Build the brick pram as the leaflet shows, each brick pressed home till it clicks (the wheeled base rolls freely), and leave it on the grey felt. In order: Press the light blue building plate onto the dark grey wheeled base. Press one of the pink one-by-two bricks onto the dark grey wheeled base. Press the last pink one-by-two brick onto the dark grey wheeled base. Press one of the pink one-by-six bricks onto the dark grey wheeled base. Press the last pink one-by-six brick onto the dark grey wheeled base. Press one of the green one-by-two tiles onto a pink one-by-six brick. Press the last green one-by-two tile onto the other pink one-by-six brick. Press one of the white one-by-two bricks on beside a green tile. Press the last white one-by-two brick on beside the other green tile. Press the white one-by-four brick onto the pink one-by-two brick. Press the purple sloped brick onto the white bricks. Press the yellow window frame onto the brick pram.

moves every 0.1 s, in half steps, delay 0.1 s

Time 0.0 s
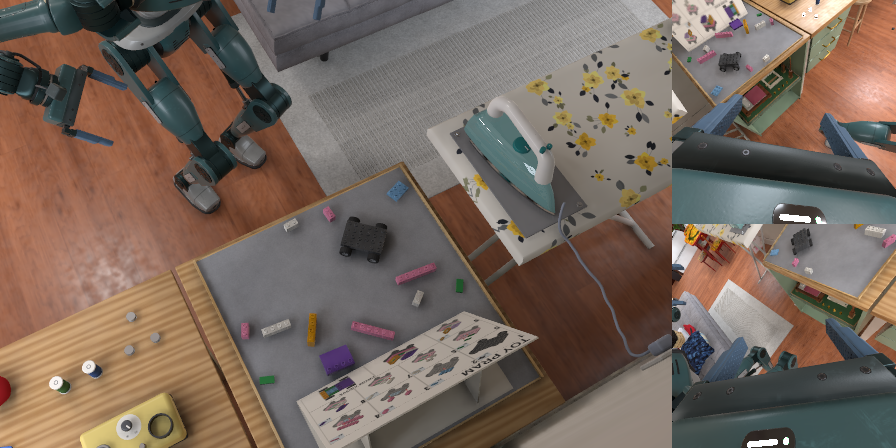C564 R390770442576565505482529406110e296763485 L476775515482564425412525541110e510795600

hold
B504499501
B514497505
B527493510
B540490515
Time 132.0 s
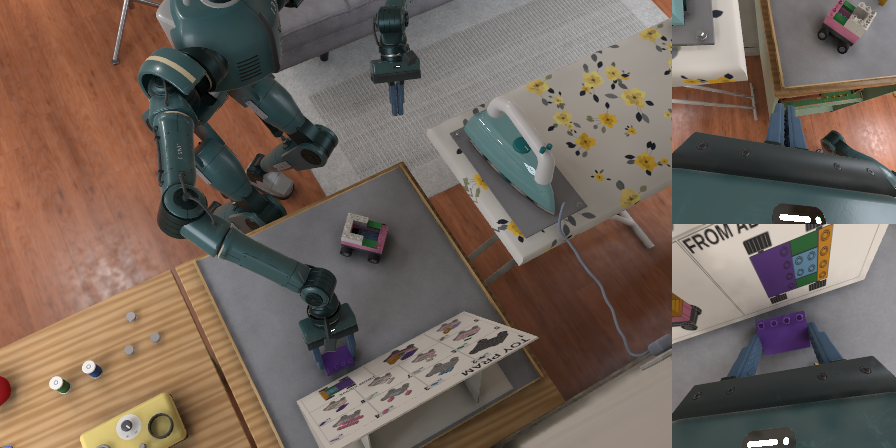C564 R503842335518589457408500462063e427775390 L538818479510576436401500485003e545797585

hold
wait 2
R500470500
R500438502
R501422516500494500500
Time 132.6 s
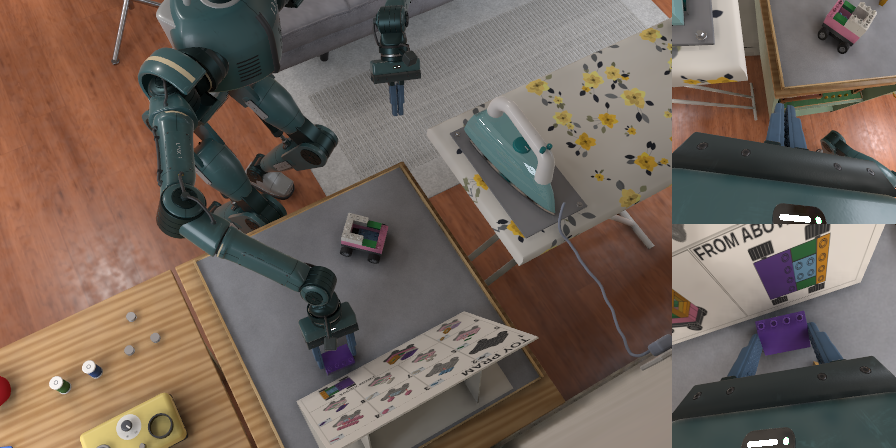C564 R503837335518588457408500462063e427774390 L538818479510576436401500485003e545797585

R503428532500488500500
R506440556500480500500
R509456580500472500500
R510474594500466500500e463486500
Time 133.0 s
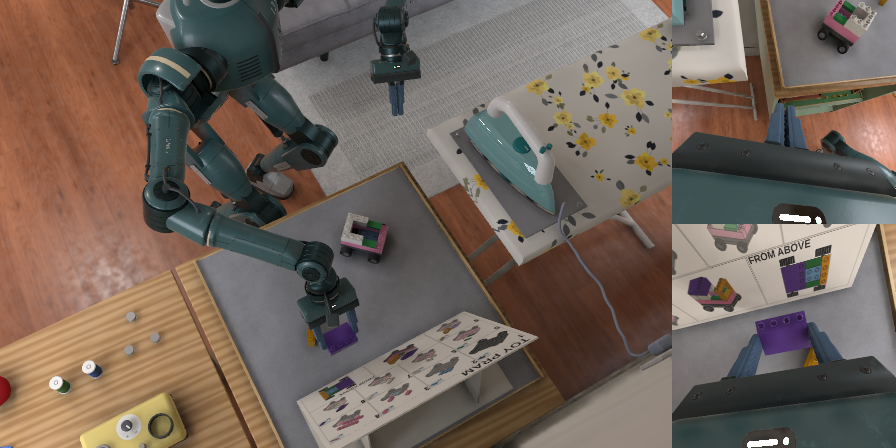C564 R504823344523588459413500451063e421768390 L538818479510576435401500485003e545797585

R511486600500464500500e467488501
R510492604500464502500e476492501
R510494604502466502500e480498500
R512494602502464500500e486498501
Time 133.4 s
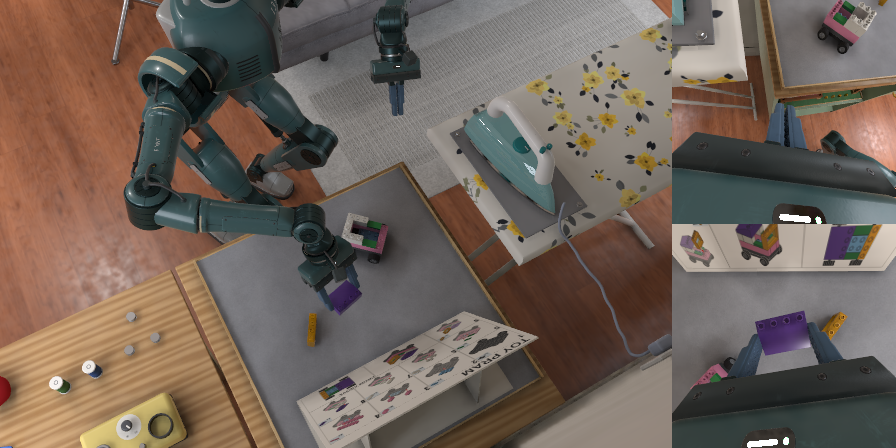C564 R506820366532588466428499430063e414766391 L538818479510576435401500485003e545797585

R510494602500464500500e492494502
R510494604500464500500
R510494604502464500500
R509496600502464500500
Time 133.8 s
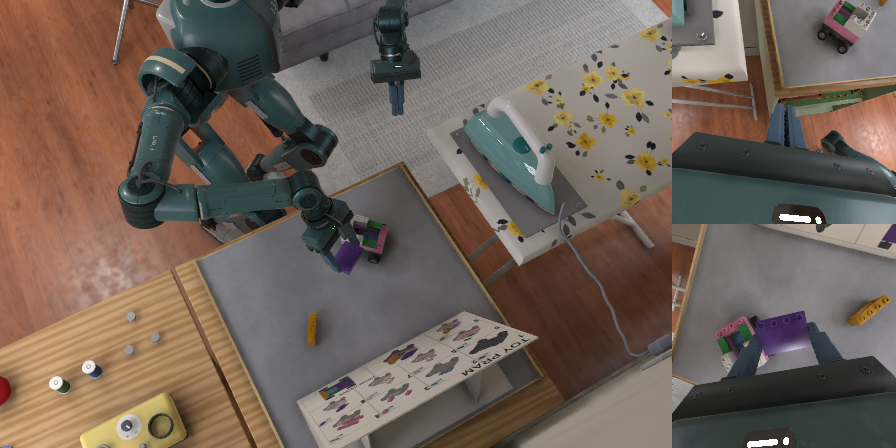C564 R508818388541588475449499414063e412765391 L538818479510576436401500485003e545797585

R508498596502466500500
R508504576500470500500
R505512550500478500500e509494502
R501510524502488500500
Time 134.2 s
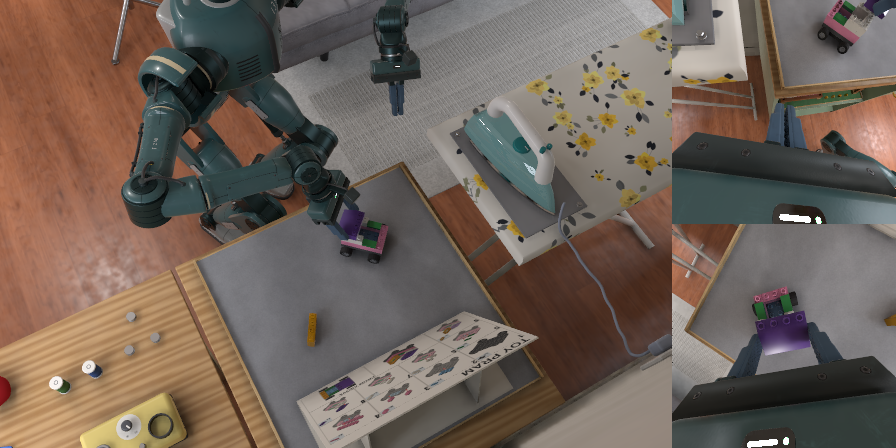C564 R510819406545588485471499404063e414765391 L538818479510576436401500485003e545797585

hold
R500500500
hold
hold
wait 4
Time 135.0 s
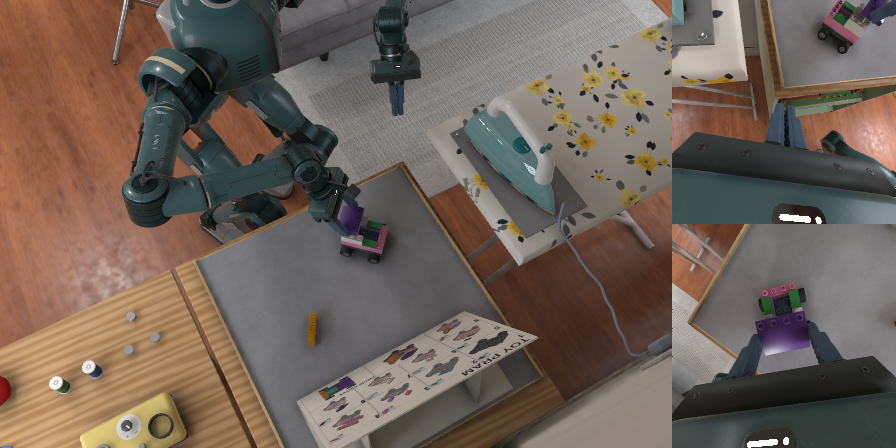C564 R510820408546588488474500404063e414764391 L538818479510576436401500485003e545798585

R511504496500500502500
R521506491
R517508492
R505510497
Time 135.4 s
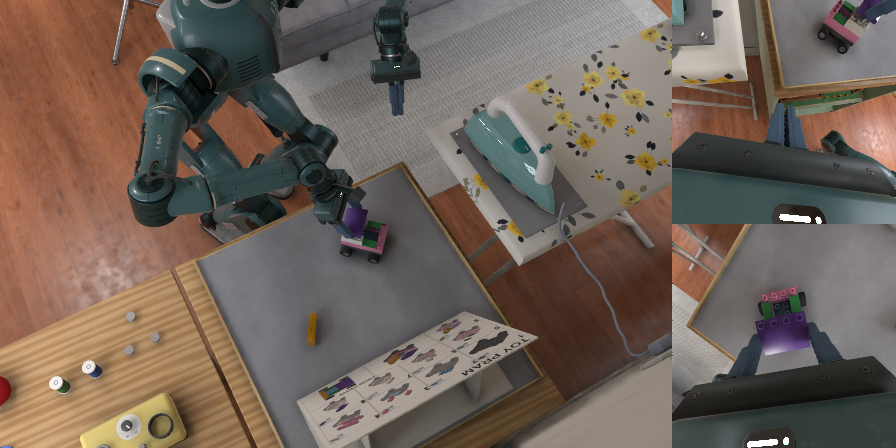C564 R513820407545589488474500404063e416764391 L538818479510576436401500485003e545798585

R500510500
R500510500
R500510500
R500512500
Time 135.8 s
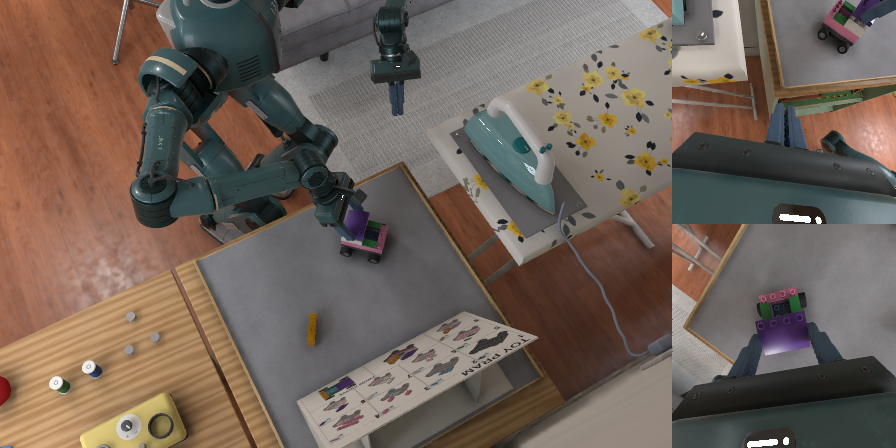C564 R513823407545589488474500404063e417765391 L538818479510576436401500485003e545798585

R500514500500500502500
R498518500
R498524500
R498528500501500504500
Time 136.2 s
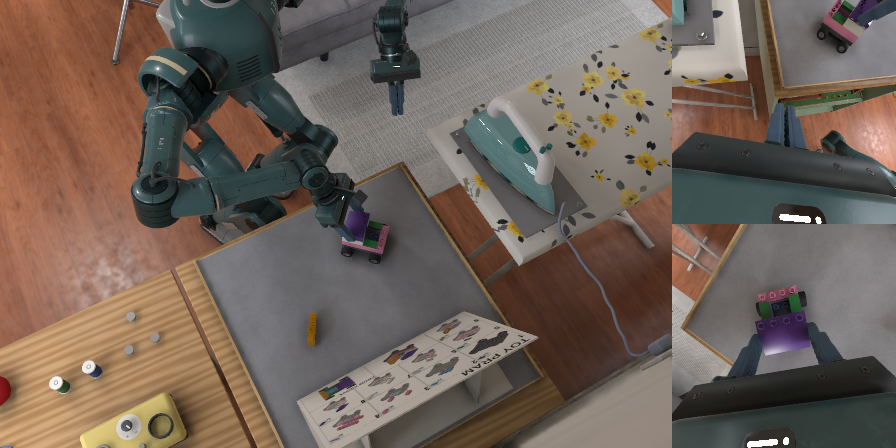C564 R513823407545588487474500404063e418765391 L538818479510576435401500485003e545797585

R496534501
R496538501
R496534501
hold
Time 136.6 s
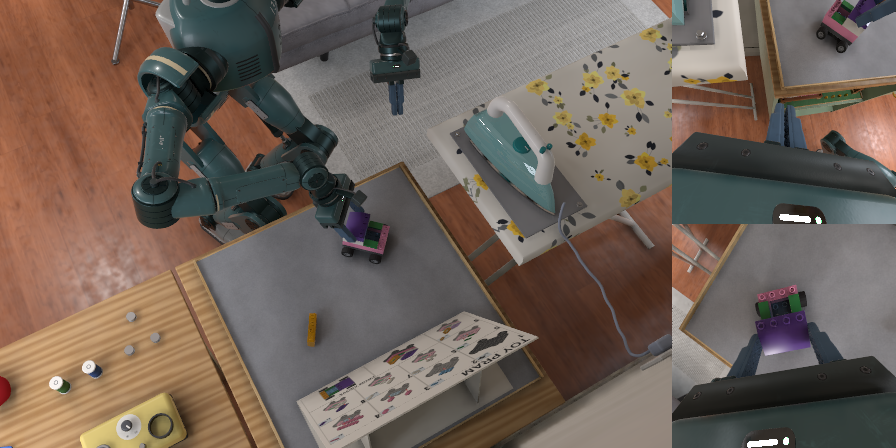C564 R514825407546588487474499404063e418766391 L538818479510576435401501485003e545798585

hold
R494516501504500507500
R494504501504500507510
R498502500
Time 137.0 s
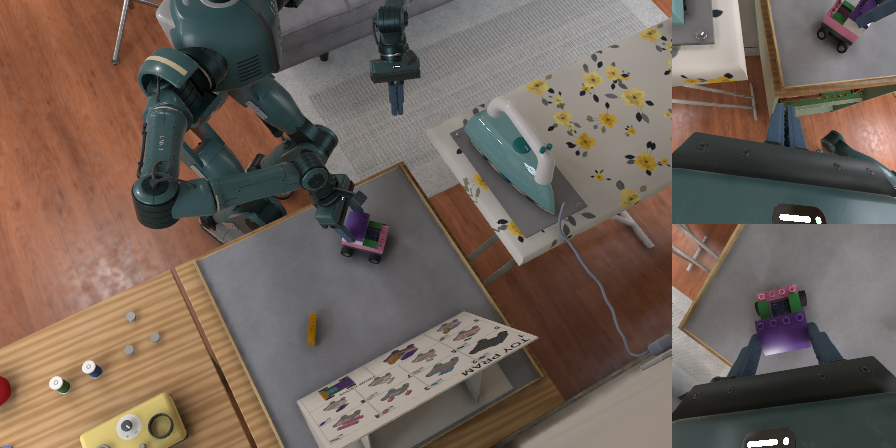C564 R513825407545589487474499404064e418766391 L538818479510576435401500485003e545798585

hold
R500496500
hold
hold
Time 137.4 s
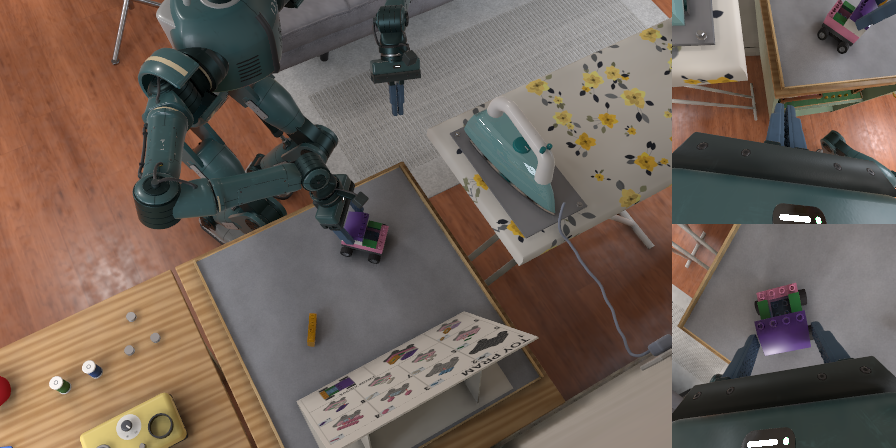C564 R513825407543589488474500403073e418765391 L538818479510576436401500485003e545798585

hold
R500466498
R499436494500502500465e491474506
R491434475498514498500
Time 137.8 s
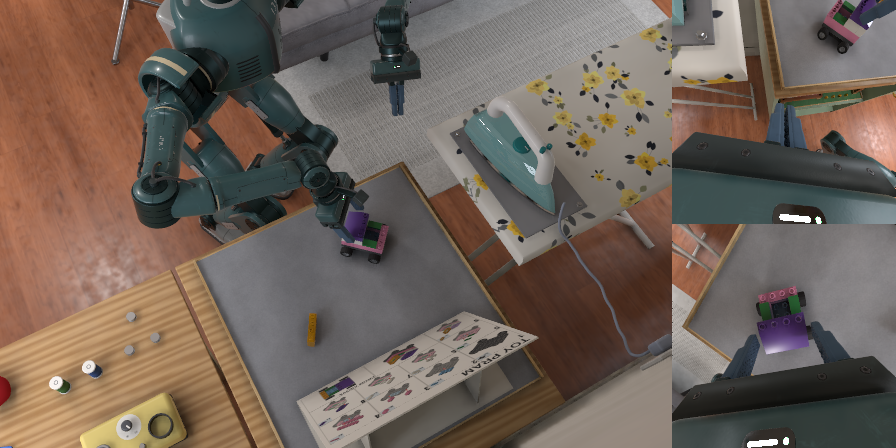C564 R513820407544589488474500404073e418765391 L538818479510576436401500485003e545798585

R484452452495526497500
R479478439495534497500
R478498433493538495500
R475508432493538495500
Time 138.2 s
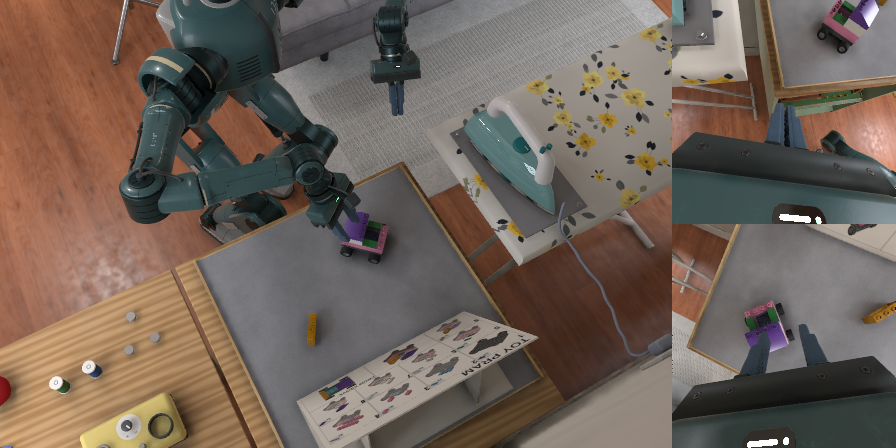C564 R509811396542588477455498411038e414762392 L538818479510576435401500485003e545797585

R476510434493538495500
R476510434493538495500e490502500
R476510434493538497500
R474508434493538495500
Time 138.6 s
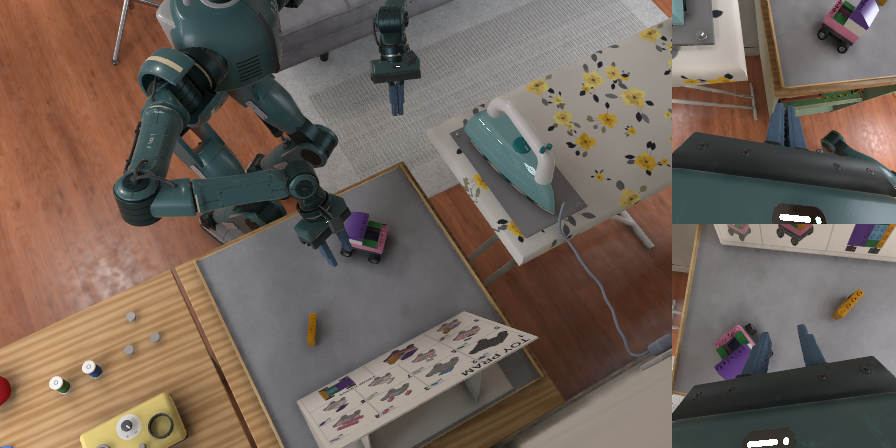C564 R504814382536585461431496427038e410763391 L538818479510576436401500485003e545797585

R474510434493538495500
R474510434493538495500
R474508434493538497500
R474510434495538497500
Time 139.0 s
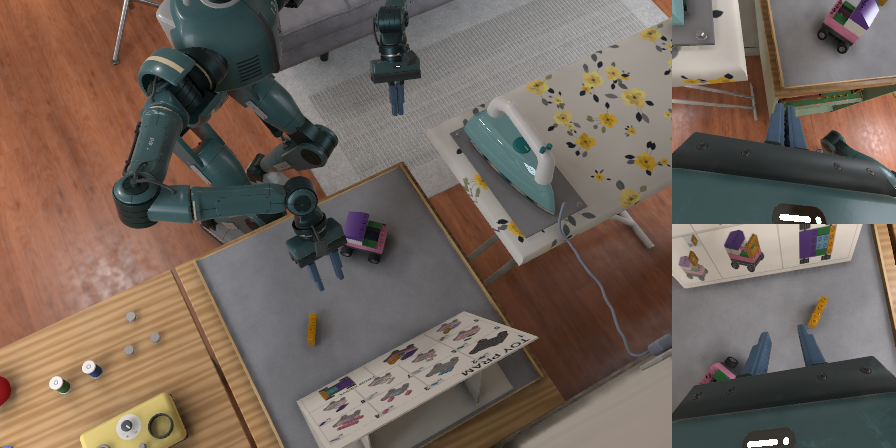C564 R498815367526582449414496450038e409765391 L538818479510576436401500485003e545797585

R474510436495538495500e508498500
R473512440493538495500
R476514446493538495500
R478524454493538495500
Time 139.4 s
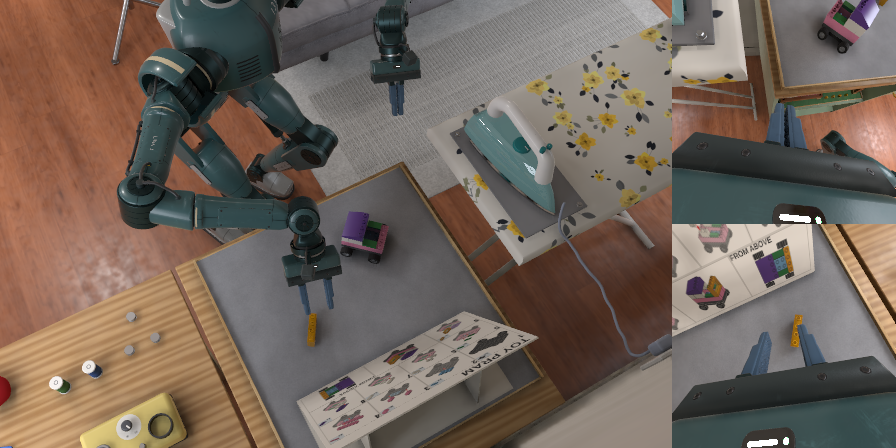C564 R492818354512579440403497477038e411765391 L538818479510576436401500485003e545797585

R482532463493538497500
R487538476493534497500e528520496
R494538489495526497500e526520497
R497524497498514498500e516512499
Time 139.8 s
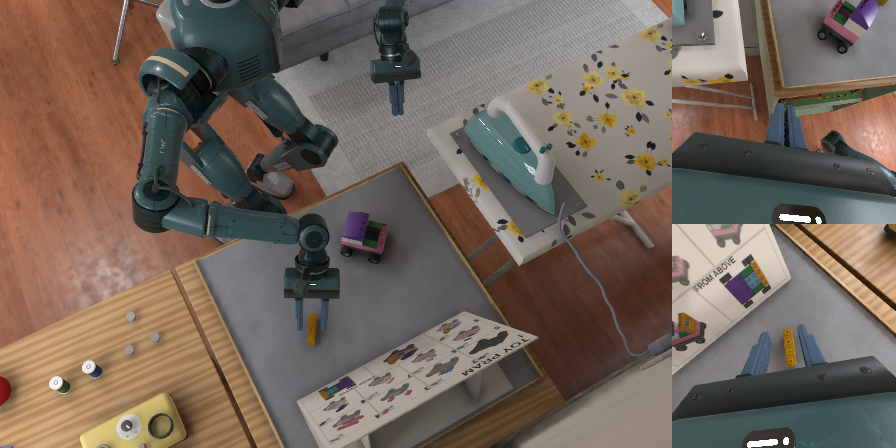C564 R489825347498576435400499503038e416768390 L538818479510576436401500485003e545797585

hold
R500500502
hold
hold
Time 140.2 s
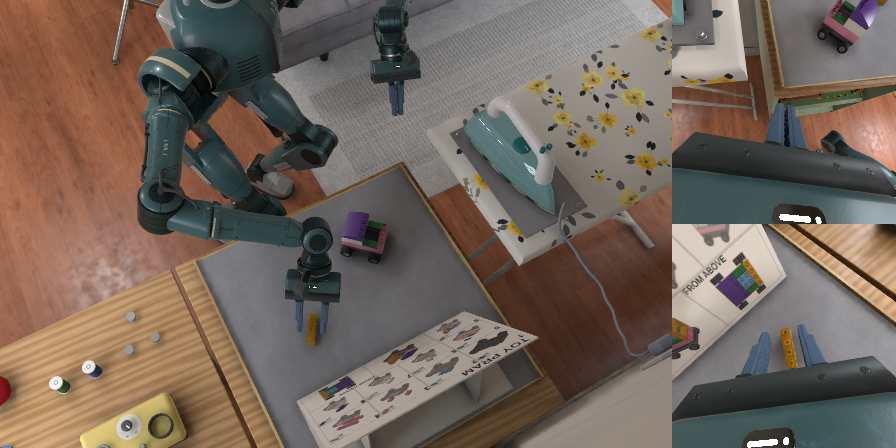C564 R489827347495576435400500507038e418770390 L538818479510576436401500485003e545798585

hold
R500520500
R500540500
R500546500
R500542500500498498500
